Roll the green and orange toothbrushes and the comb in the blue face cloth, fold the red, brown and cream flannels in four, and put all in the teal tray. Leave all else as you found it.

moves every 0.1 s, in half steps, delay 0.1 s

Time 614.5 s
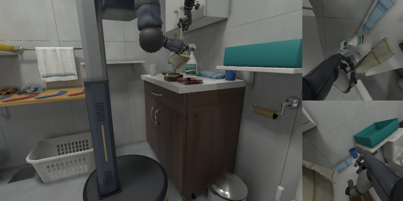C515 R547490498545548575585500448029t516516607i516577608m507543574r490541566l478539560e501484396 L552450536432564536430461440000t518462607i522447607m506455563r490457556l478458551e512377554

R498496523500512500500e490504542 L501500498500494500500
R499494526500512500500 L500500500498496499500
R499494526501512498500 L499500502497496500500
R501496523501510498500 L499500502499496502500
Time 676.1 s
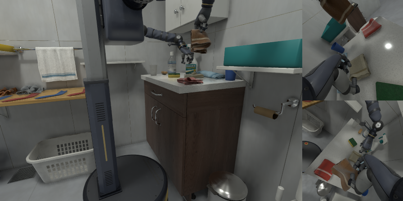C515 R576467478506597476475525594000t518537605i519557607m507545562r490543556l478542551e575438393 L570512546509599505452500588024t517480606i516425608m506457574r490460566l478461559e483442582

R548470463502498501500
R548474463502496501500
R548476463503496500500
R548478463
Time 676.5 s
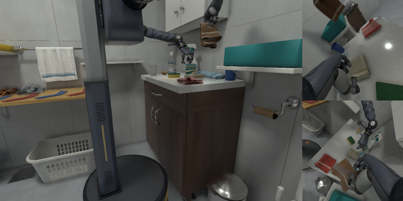C515 R589460469507597478473523594000t518537605i518557607m507545562r490543556l478542551e575437389 L570512546509599505452500588024t517480606i516425608m506457574r490460566l478461559e483442582

R550480462502498501500e498488482
R550482462e494486484
R548486461500498500500
R549490459500498500500
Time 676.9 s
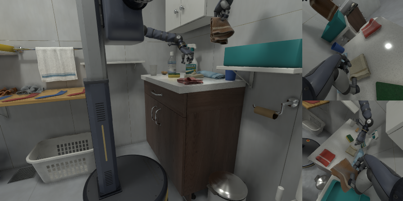C515 R600457461506598479472522593000t518537605i518557607m507545562r490543556l478542551e574434385 L570512546509599505452500588024t517480606i516425608m506457574r490460566l478461559e483442582

R549492459501498498500
R548494458501498498500
R549496456500496500500
R547500455
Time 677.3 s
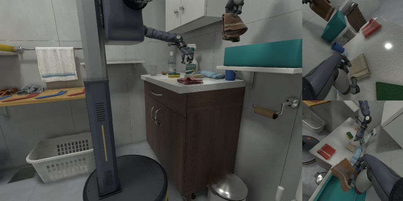C515 R611456451506598480469521593000t518537605i518557607m507545562r490543556l478542551e573434383 L570512546509599505452500588024t517480606i516425608m506457574r490460566l478461559e483442582

R544504456
R541506453
R539510452498498499500
R536514450
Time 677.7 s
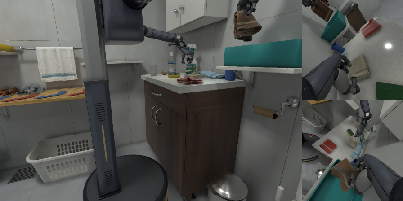C515 R620458441507598479469522592000t518537605i518557607m507545562r490543556l478542551e573434382 L570512546509599505452500588024t517480606i516425608m506457574r490460566l478461559e483442582

R533516450e495496486
R530518448498498499500
R529518447
R527522445498500499500
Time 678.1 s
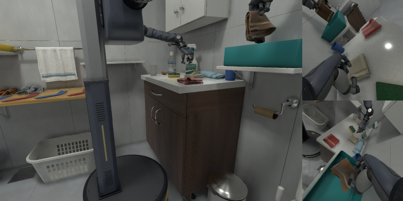C515 R627462429507598479468522592000t518537605i518557607m507545562r490543556l478542551e572434379 L570512546509599505452500588024t517480606i516425608m506457574r490460566l478461559e483442582

R524526446497500498500
R523528445
R523528445496500499500
R520528445
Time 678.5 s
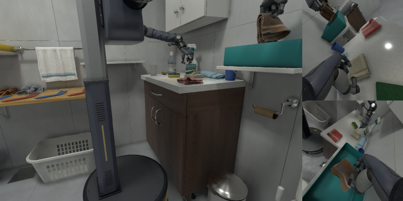C515 R631467418508597477468524592000t518537605i518557607m507545562r490543556l478542551e571435376 L570512546509599505452500588024t517480606i516425608m506457574r490460566l478461559e483442582

R520528445497500498500
R520530445497500498500
R520530445496500499500
R517530448494500498500
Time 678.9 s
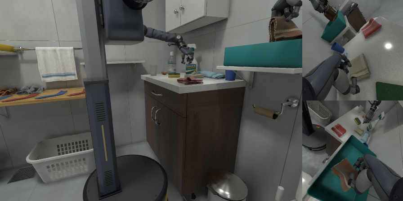C515 R636475404509596474469527591000t518537605i519557607m507545562r490543556l478542551e571437375 L570512546509599505452500588024t517480606i516425608m506457574r490460566l478461559e483442582

R517528453
R513524458496500499500
R509518467496500499500
R506510482
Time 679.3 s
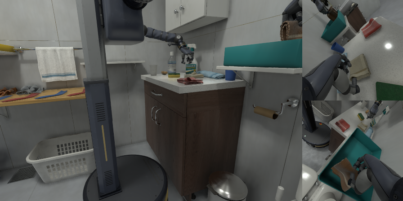C515 R639480396509595472469530590000t518537606i519557607m507545562r490543556l478542551e571438375 L570512546509599505452500588024t517480606i516425608m506457574r490460566l478461559e483442582

hold
hold
hold
hold
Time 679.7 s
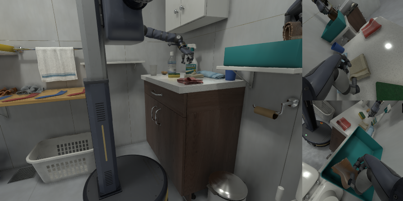C515 R639480396510595471469530590000t518537606i519557607m507545562r490543556l478542551e571438375 L570512546509599505452500588024t517480606i516425608m506457574r490460566l478461559e483442582

hold
hold
hold
R500500500
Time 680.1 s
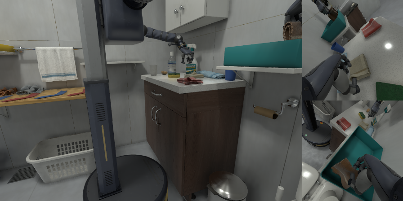C515 R639480396510595471469530590000t518537606i519557607m507545562r490543556l478542551e571438375 L570512546509599505452500588024t517480606i516425608m506457574r490460566l478461559e483442582

R500500497
R501504491
R504510484498500499500
R505510486
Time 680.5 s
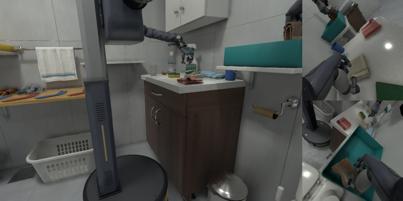C515 R640481394510595471469531590000t518537606i519557607m507545562r490543556l478542551e571438375 L570512546509599505452500588024t517480606i516425608m506457574r490460566l478461559e483442582

R504506491
hold
hold
hold
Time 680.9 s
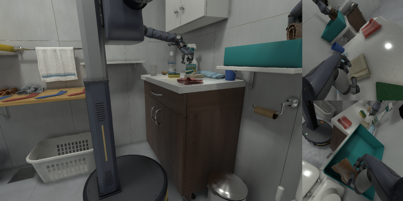C515 R640482393510595471469531590000t518537606i519557607m507545562r490543556l478542551e571438375 L570512546509599505452500588024t517480606i516425608m506457574r490460566l478461559e483442582

hold
hold
hold
hold
hold
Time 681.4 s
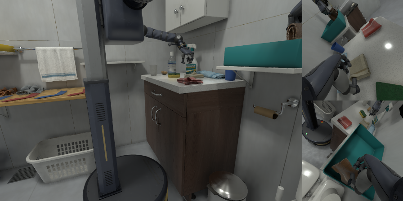C515 R640482393510595471469531590000t518537606i519557607m507545562r490543556l478542551e571438375 L570512546509599505452500588024t517480606i516425608m506457574r490460566l478461559e483442582

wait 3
R500502500498500499500
R500504500496500499500
R498510499494500498500
R497514500492498497500e497498488
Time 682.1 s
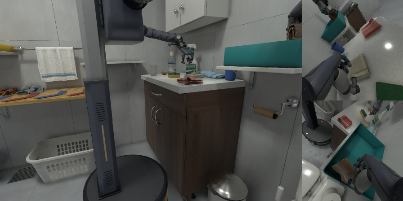C515 R641482393511594469469533589000t518537606i519557607m507545562r490543556l478542551e571439375 L570512546509599505452500588024t517480606i516425608m506457574r490460566l478461559e483442582

R497518500490500497500e497498490
R498518503491500496500e496510492
R496520505491500496500e493514490
R495522504491500496500e497510490
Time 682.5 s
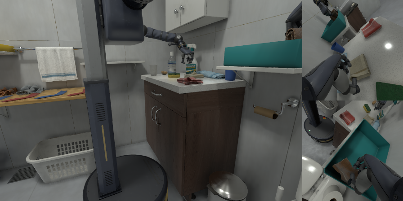C515 R640487393514591461470541586000t518537606i519557607m507545562r490543556l478542551e570440372 L570512546509599505452500588024t517480606i516425608m506457574r490460566l478461559e483442582

R495520506492500497500e497508493
R496520509494500498500
R495520511494500498500
R495520511
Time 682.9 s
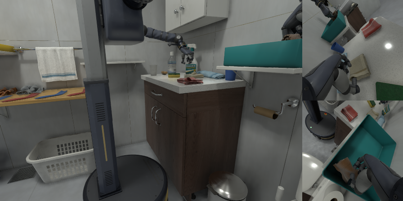C515 R639491395515589456471546584000t518537606i519557607m507545562r490543556l478542551e569442371 L570512546509599505452500588024t517480606i516425608m506457574r490460566l478461559e483442582

R493522513498500499500
R493522513498500499500
R493520513
R494520515502500501500
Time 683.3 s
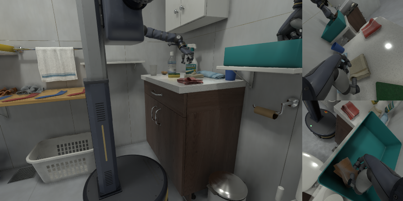C515 R638496397516588455471548583000t518537606i519557607m507545562r490543556l478542551e569444371 L570512546509599505452500588024t517480606i516425608m506457574r490460566l478461559e483442582

R494520515503500502500
R494518515504500501500
R494518515506500502500
R493520513506500502500
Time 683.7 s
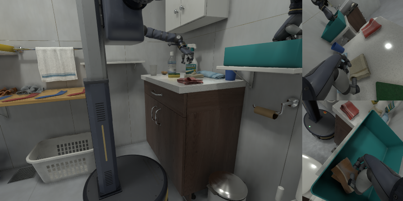C515 R637500400515589457471545584000t518537606i519557607m507545562r490543556l478542551e568446371 L570512546509599505452500588024t517480606i516425608m506457574r490460566l478461559e483442582

R493518513506500502500
R493516513508500503500
R495518514510500503500
R496518512512500504500
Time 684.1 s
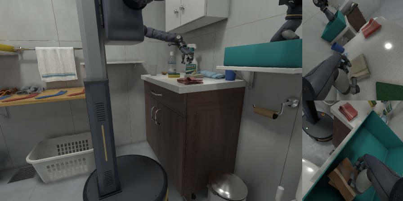C515 R635505404513592463470539587000t518537606i519557607m507545562r490543556l478542551e568449372 L570512546509599505452500588024t517480606i516425608m506457574r490460566l478461559e483442582

R495516511512500504500
R495516511512500504500
R496514509512500504500
R495512506509500504500
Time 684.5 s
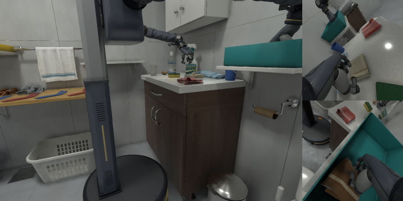C515 R634508406510595471469531590000t518537605i519557607m507545562r490543556l478542551e568451372 L570512546509599505452500588024t517480606i516425608m506457574r490460566l478461559e483442582

R498508503508500503500
R499506502
R499504502
hold
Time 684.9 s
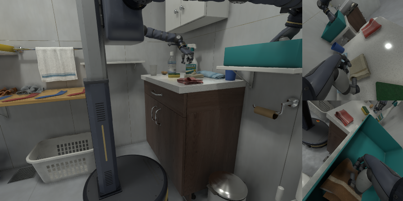C515 R634509407509596475469527591000t518537605i519557607m507545562r490543556l478542551e568452372 L570512546509599505452500588024t517480606i516425608m506457574r490460566l478461559e483442582

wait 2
R500502500
hold
R500504500
hold
R498504503t500503499i501497498m500500503r500499502l500499501
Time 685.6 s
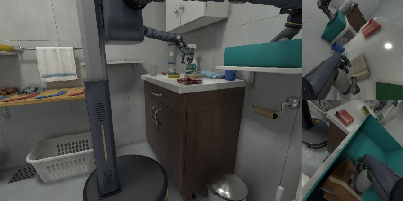C515 R634510407509596475469527591000t518537605i519557607m507545562r490543556l478542551e568452372 L570512546509599505452500588024t517480606i516425608m506457574r490460566l478461559e483442582

R498502506t499491501i499509500m500499506r500499503l501498503
R497502508502500501500t498485501i498518501m500499511r500498508l501498507
R497502508t497483502i497518500r500499505l500499504
R498502506t498485502
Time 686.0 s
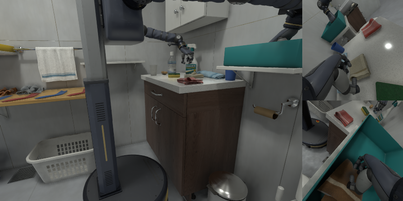C515 R633510409508597475468526591023t516522606i516575608m507543573r490541563l478540557e568452372 L570512546509599505452500588024t517480606i516425608m506457574r490460566l478461559e483442582

R498500506t498488500i499504500r500500502l500500502
R497500508t500491499
R498500506t501495498r500500502
R498500506i500499500r500500502l500500501
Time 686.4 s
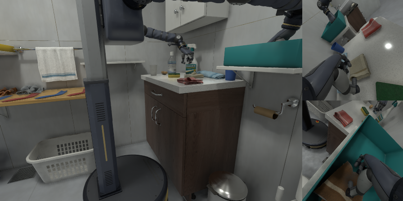C515 R633510411508597475469526591032t515513608i516577608m507544574r490541565l478540558e568453373 L570512546509599505452500588024t517480606i516425608m506457574r490460566l478461559e483442582

R497500508t501499498
R496500509t501500497
R497498508
R498496506t500500497
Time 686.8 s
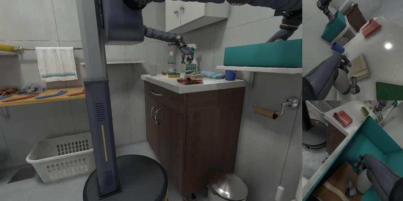C515 R632510412508597475469526591030t516515607i516576608m507544574r490541566l478539559e568453373 L570512546509599505452500588024t517480606i516425608m506457574r490460566l478461559e483442582

R498490506t500500498
R498482506t500500498e501486496
R497474508t500502499i500498500
R496468509503500500500i500497499l501500500
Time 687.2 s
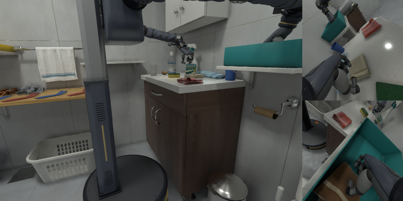C515 R632507414508597475469526591027t516518606i516576608m507544574r490541566l478539559e568451372 L570512546509599505452500588024t517480606i516425608m506457574r490460566l478461559e483442582

R496464509t500505499i501494498m500500498r500500498l501500499
R496462509503500502500t500501500i500499499m499500500r500499500l501500501
R496462509505500504500t501500501i500501501m500500501r500500501
R497462510506500502500t500499501r500500501
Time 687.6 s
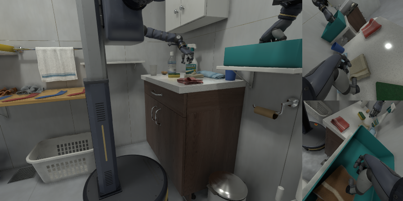C515 R631498416507598479468522592024t517520606i517573607m506544574r490540566l479539560e568448372 L570512546509599505452500588024t517480606i516425608m506457574r490460566l478461559e483442582

R499460509504500501500
R497460508503500502500i500501500
R496464509505500504500
R496466509
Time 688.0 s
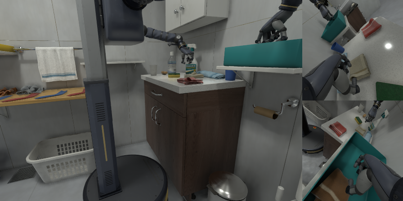C515 R630490418506598482468519593024t516520607i517574608m507544574r490540566l479539560e569446372 L570512546509599505452500588024t517480606i516425608m506457574r490460566l478461559e483442582

R497470508504500501500
R498480503
R499488502
hold
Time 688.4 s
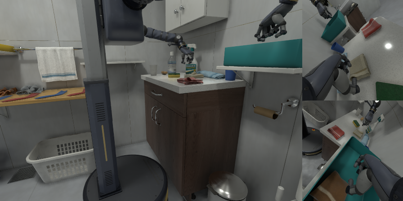C515 R629485419506599484468517593025t516520607i517575608m507544574r490540566l479539560e569444372 L570512546509599505452500588024t517480606i516425608m506457574r490460566l478461559e483442582

hold
hold
R494498508
R486496517502500501500
R475492531
